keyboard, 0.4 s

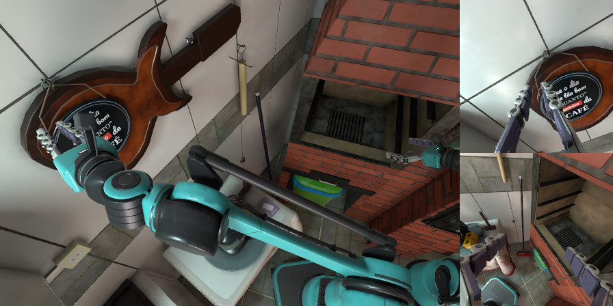R 594 888 520, -44 63 64, 86 8 51, 116. L -363 386 283, -78 18 61, 63 30 72, 22. Camera 2293, -6 86 50, 100 7 0

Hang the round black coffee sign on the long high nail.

R> a1 L> a23 f5 w17
